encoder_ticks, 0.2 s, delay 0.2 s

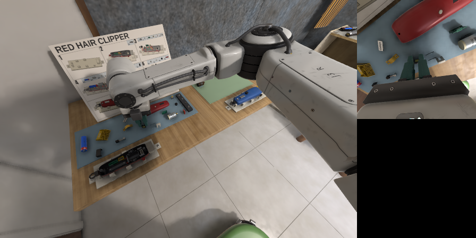R joints 28 86 -100 108 83 -82 -83, 826 161 881, 0 0 -100, -28 -96 0, 15. Torso joints 389. Base. Head -28 54. Camera 506 161 1300, 51 -27 -81, -47 -88 0
2370,3029,907,3278,2995,1120,1103,15,389,0,0,2048,1730,2667

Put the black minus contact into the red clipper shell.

2368,3059,950,3304,3030,1087,1164,9,389,0,0,2048,1730,2667
